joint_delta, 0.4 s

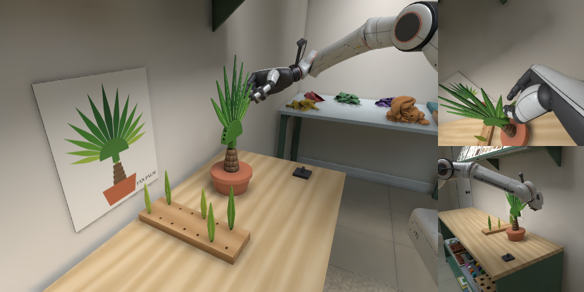R joints 60 49 63 42 95 -60, 623 -430 1111, 35 84 -41, 91 -42 -8, 4, tips 21 48 176, 23 85 178, 9 62 104, -14 57 92, -31 57 82. Torso joints 539. Base. Camera 490 480 1315, 24 -88 -40, -96 -26 -1

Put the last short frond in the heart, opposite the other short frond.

R506465464416499612501t500500500i500500500m500500502r500500502l501498502 B500500500
